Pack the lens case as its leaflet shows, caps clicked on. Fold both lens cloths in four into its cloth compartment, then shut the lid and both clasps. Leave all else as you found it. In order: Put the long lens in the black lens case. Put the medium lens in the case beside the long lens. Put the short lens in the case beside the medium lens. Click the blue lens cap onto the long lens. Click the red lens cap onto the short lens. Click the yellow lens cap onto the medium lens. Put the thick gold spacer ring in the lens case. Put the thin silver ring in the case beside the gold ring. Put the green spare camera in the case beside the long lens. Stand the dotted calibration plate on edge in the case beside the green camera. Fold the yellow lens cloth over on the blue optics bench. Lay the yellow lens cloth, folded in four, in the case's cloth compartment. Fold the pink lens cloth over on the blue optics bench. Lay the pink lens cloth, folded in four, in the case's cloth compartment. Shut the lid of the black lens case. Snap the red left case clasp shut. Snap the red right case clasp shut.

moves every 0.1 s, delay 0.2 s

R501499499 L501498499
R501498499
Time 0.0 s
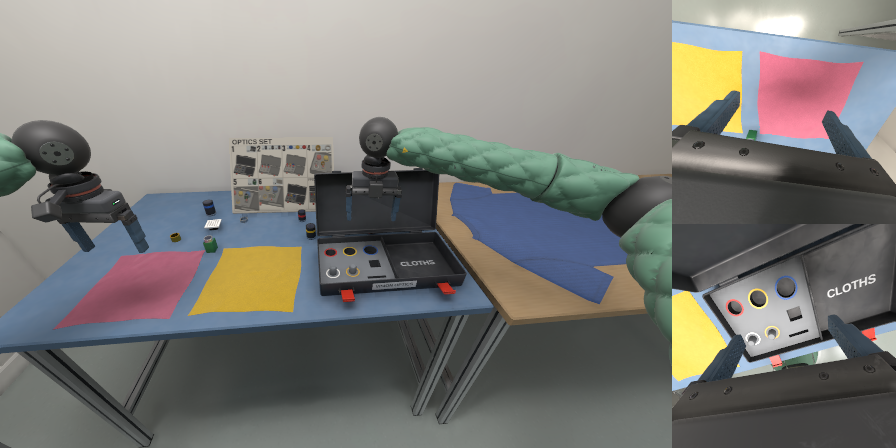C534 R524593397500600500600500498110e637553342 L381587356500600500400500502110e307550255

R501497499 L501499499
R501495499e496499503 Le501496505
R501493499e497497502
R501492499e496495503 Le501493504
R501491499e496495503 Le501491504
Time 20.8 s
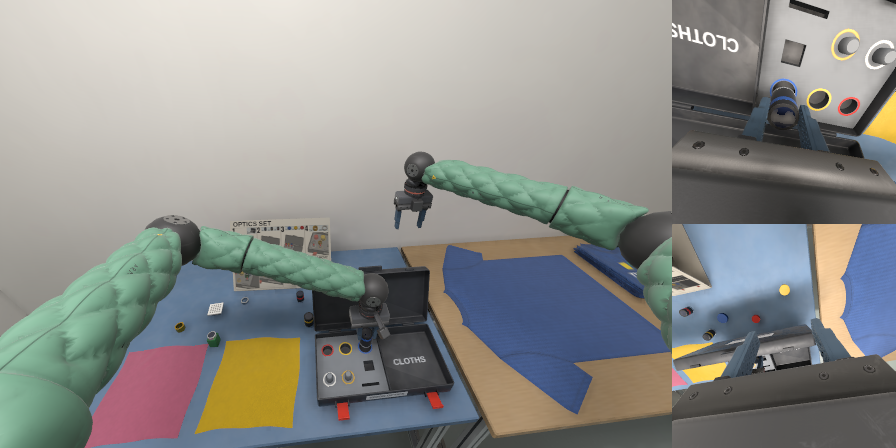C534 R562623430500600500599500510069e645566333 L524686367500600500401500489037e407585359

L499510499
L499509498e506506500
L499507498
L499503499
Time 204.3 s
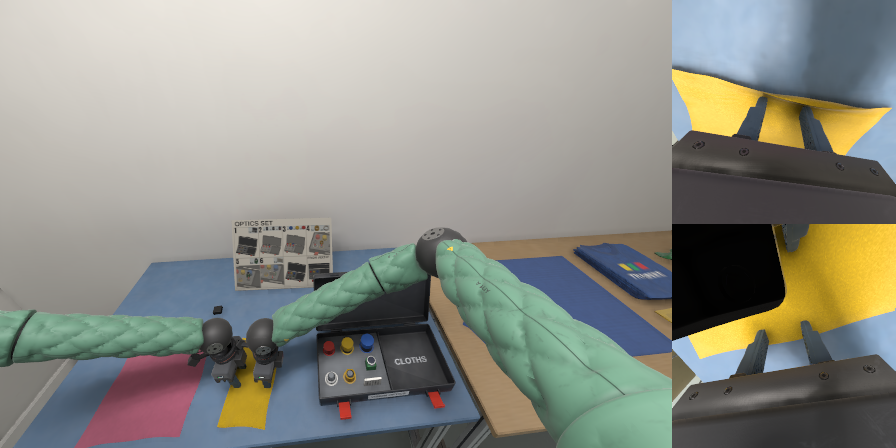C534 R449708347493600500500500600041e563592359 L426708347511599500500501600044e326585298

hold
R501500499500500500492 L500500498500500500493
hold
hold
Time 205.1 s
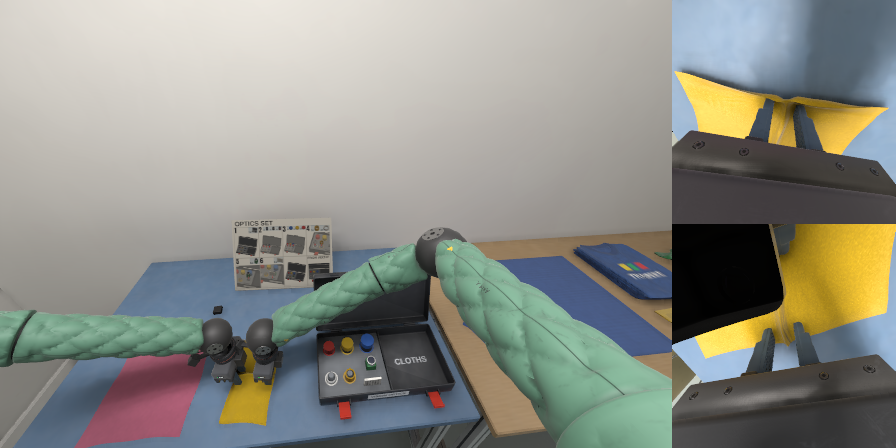C534 R449708347493600500500500600027e562592359 L426708347511599500500500600027e326585298

hold
R501500499501500501492 L500500498500500500493
hold
hold
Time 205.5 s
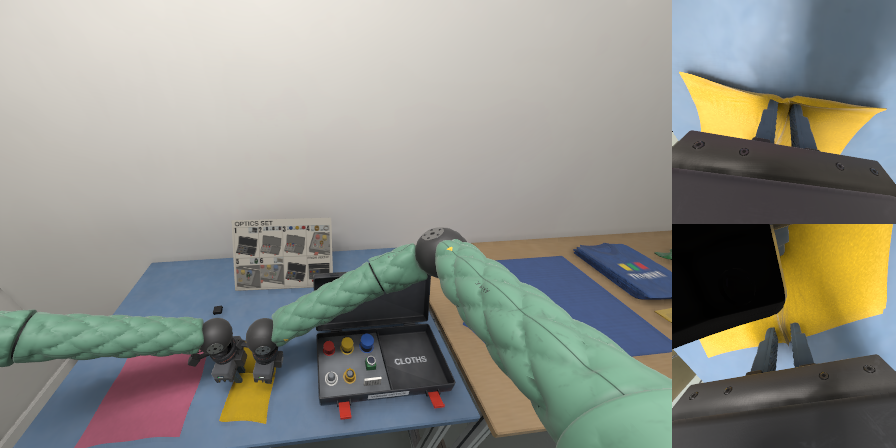C534 R449708347493600500500500600011e562592359 L426708347511599500500500600011e326585298

L501500499
R501500500500500500495 L501500499500500501494
R501500500500500500495 L501500499500500501494
R501500499
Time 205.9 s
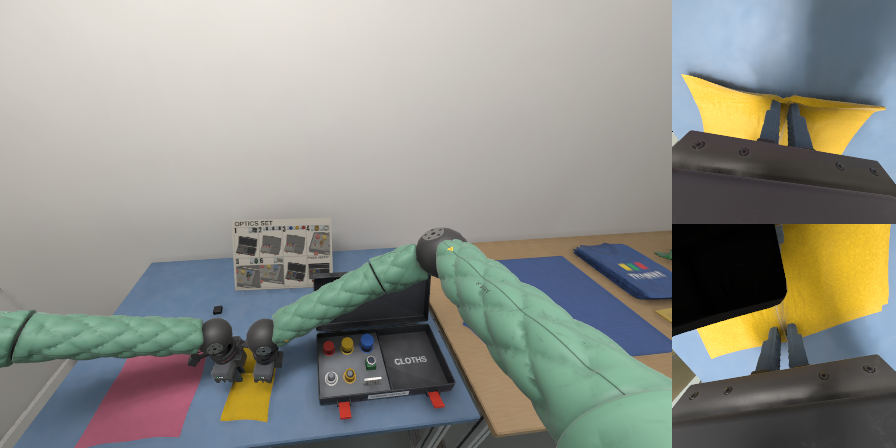C534 R449708347493600500500500600004e563592359 L426708347511599500500500600003e326585297

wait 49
R501497499 L500497498
R501493499 L500493498
R501488499500500500495 L501488499
R501484499 L501484499
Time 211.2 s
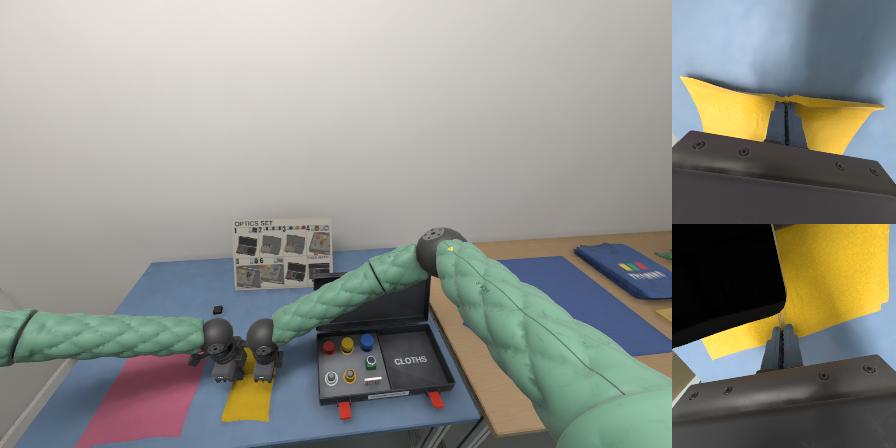C534 R449708347493600500500500600003e563592359 L426708347510599500500500600002e326585298

R501483499 L501482499
R501483498 L501482499
R501483498 L501483499
R501483500 L501484498
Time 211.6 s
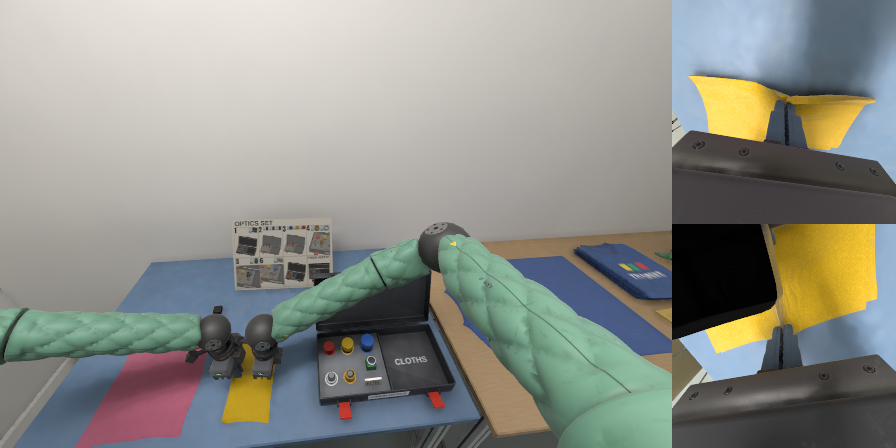C534 R449702347493600500500500600002e564589360 L426702347510599500500500600002e325583296

R501487500 L501488499
R501492499 L501492499
R501496498 L501495499
hold
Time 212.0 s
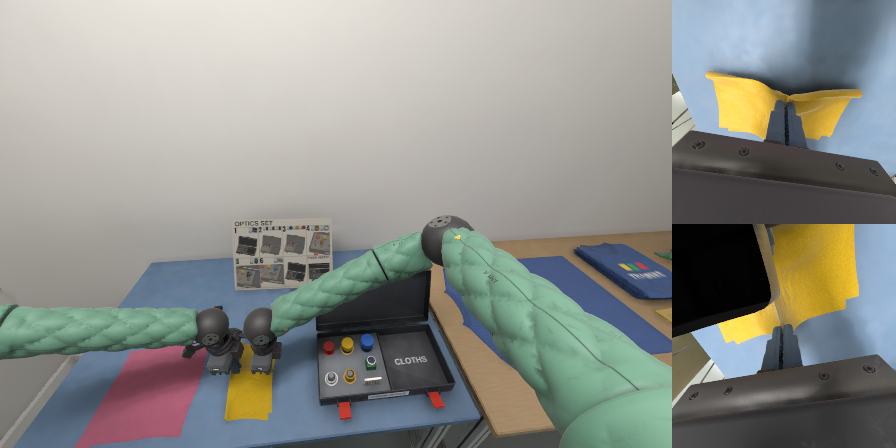C534 R449696347493600500500500600002e565585361 L426697347510599500500500600002e324580294

hold
hold
R501496499 L501497499
R501494499 L501494499
R501491499 L501491499
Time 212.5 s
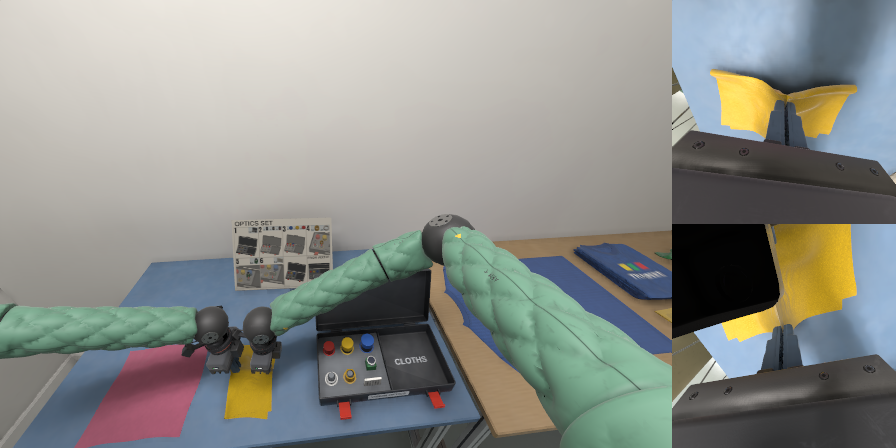C534 R449696347493600500500500600002e565584361 L426696347510599500500500600002e323580294

R501489499 L501489499
R501488499 L501488499e500494502
R500489499 L500488499
R500491499 L500491499
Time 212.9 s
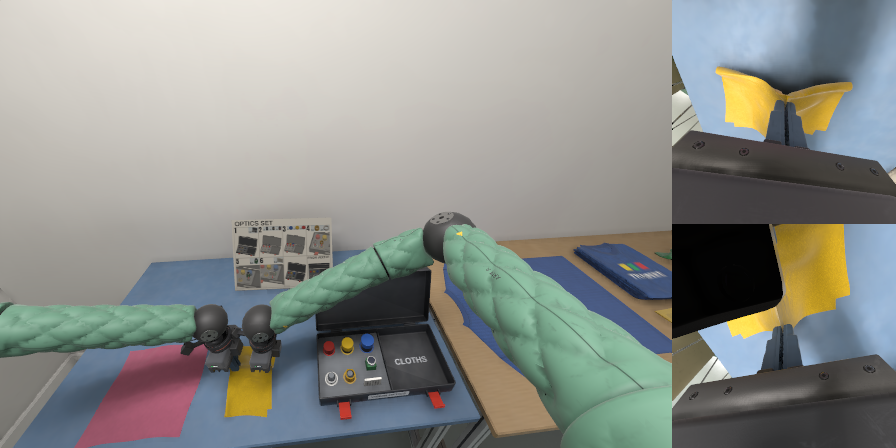C534 R449693347493600500500500600002e566583361 L426693347510599500500500600002e323579293

R501493499 L501494499
L501496499
hold
hold
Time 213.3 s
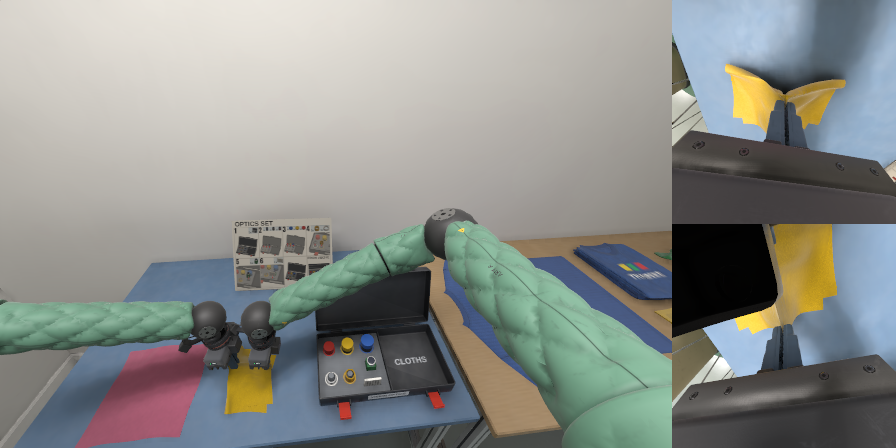C534 R449690347493600500500500600002e566581362 L426690347510599500500500600002e322577293

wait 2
R501500498 L501500499
R501502499 L501502499
R501504499 L501504499
R501505499 L501505499
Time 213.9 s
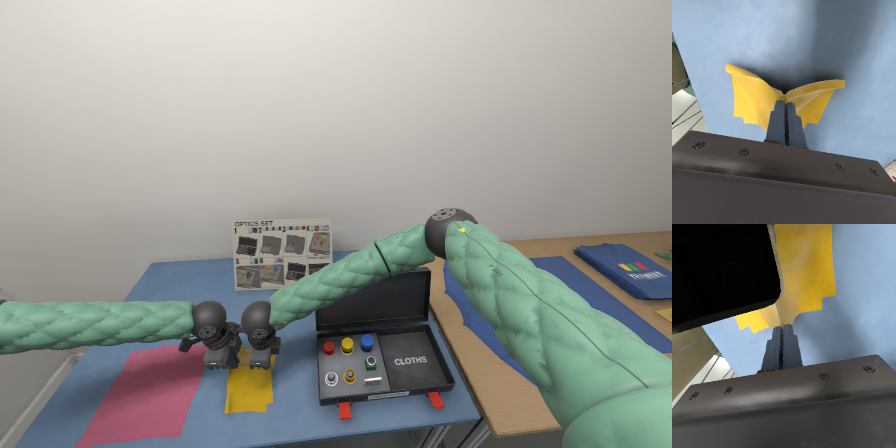C534 R449690347493600500500500600002e566581362 L426690347510599500500500600002e322577293

R501506498 L501506499
R501506499 L501506499
R501505499 L501505499
R501502499
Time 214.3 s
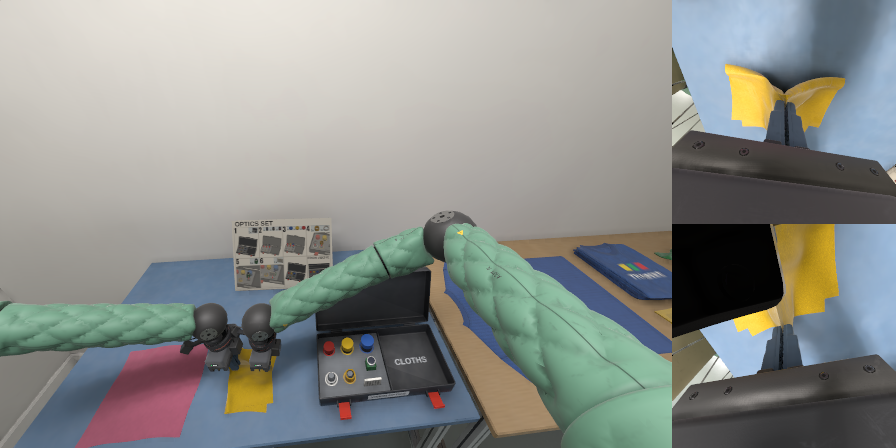C534 R449693347493600500500500600002e566582361 L426693347510599500500500600002e323579293

R501500499 L501500498
hold
hold
hold
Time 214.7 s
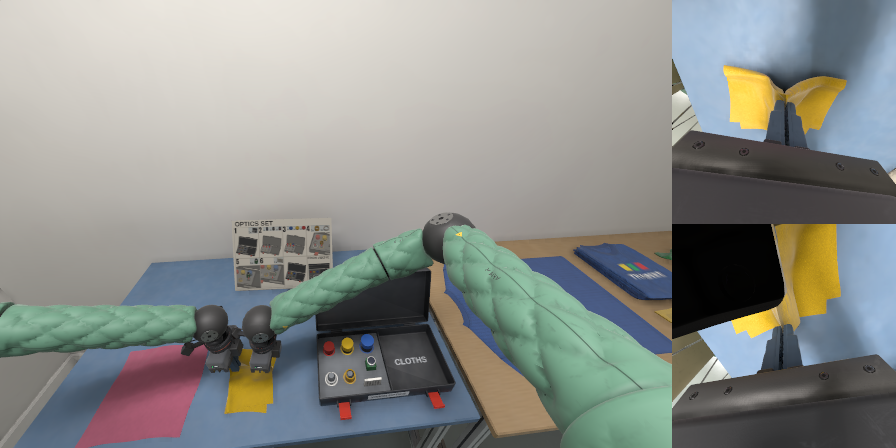C534 R449694347493600500500500600002e565583361 L426694347510599500500500600002e323579294

R501499499500500500528
hold
hold
hold
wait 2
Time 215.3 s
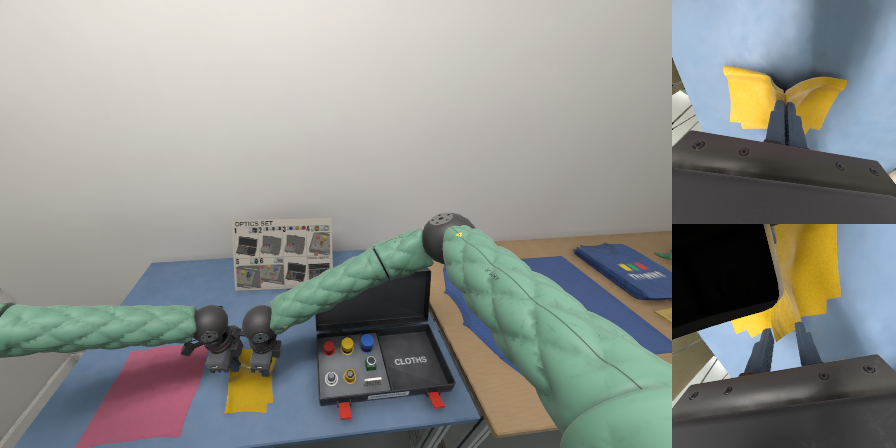C534 R449694347493600500500500600030e565584361 L426694347510599500500500600002e323579294

hold
hold
L501499499500500500528
hold
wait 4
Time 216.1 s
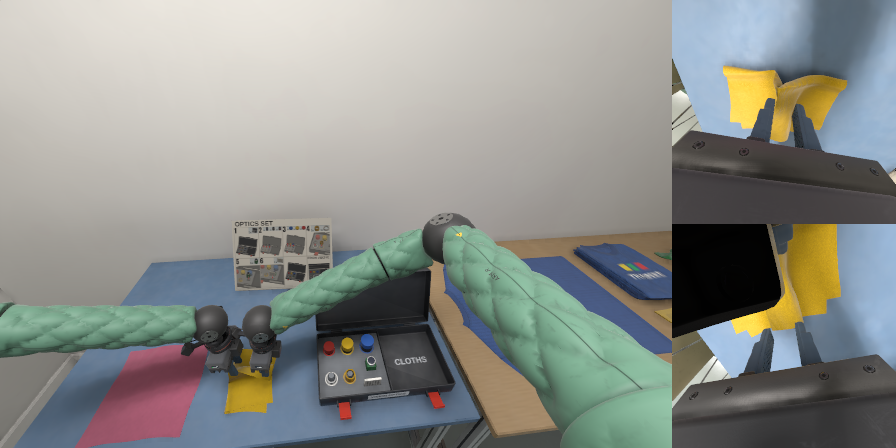C534 R449694347493600500500500600030e565584361 L426694347511599500500500600030e323579294

hold
hold
hold
hold
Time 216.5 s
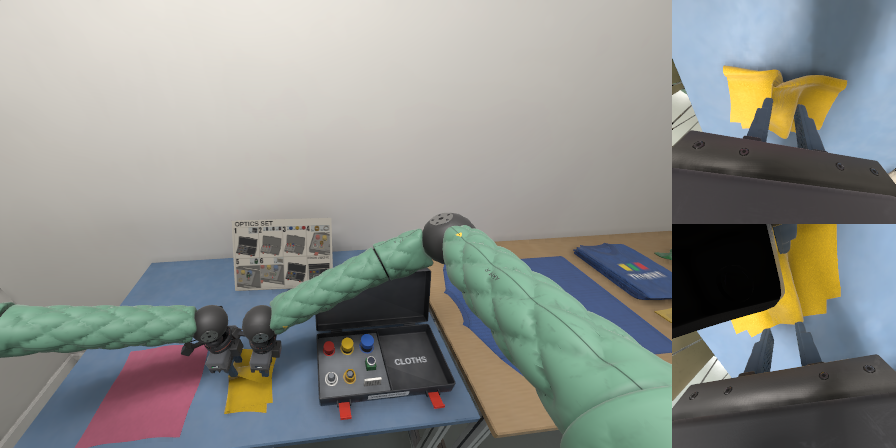C534 R449694347493600500500500600030e565584361 L426694347511599500500500600030e323579294

hold
R502494498501501500503 L500493499500501500503
R503489498501503500500 L498489500500503501500
R505485497500506500500 L497485502500506501500
R506485495500508500500 L498485503500508501500
R506488493500511500500 L499488505500512501500
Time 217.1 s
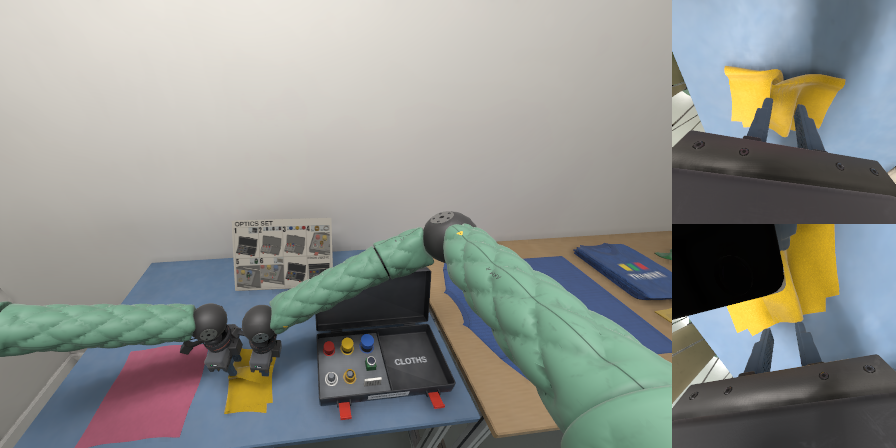C534 R449692347493600501502499600030e566582361 L426692347510599499502501600032e323578293

R506493492500514500500 L500493506500514502500
R505497491500516499500 L501497507500516501500e506496513
R504499491500516499500 L502498508500516501500
R504499489499516500500 L502498508501516501500
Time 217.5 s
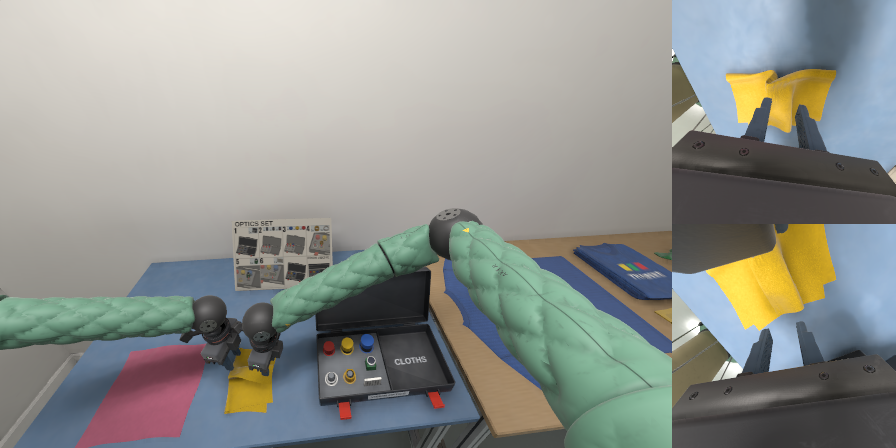C534 R451688345493600502517499599033e569581362 L425688349508600498517501599033e323576294

R504499489500516500500 L503499508501516501500
R503498490500516500500 L504499508500516501500
R502499490500516499500 L505498508500516501500
R502499490500516499500 L505498508501516501500
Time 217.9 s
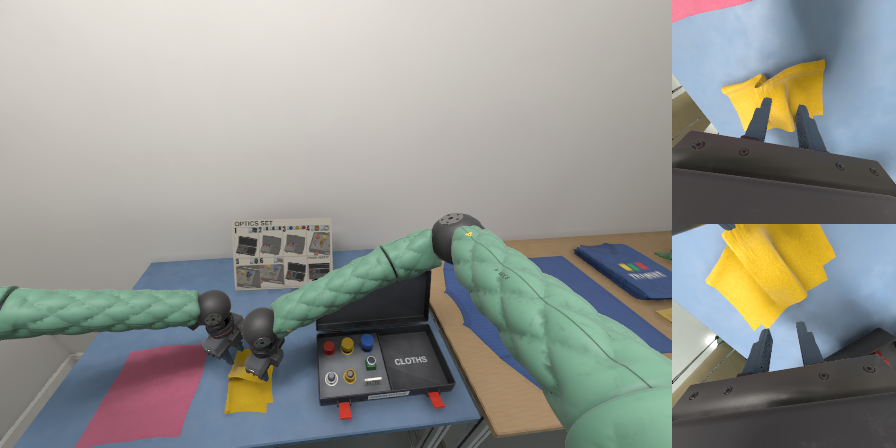C534 R453688341494600503539500592033e570584361 L425688353507600497539500592033e325575298

R500499489500516500500 L506499508501516500500
R500499489500516500500 L506499508500516500500
R500499489499516500500 L507499509500516501500e511497518
R499499490500516500500 L508499508501516501500
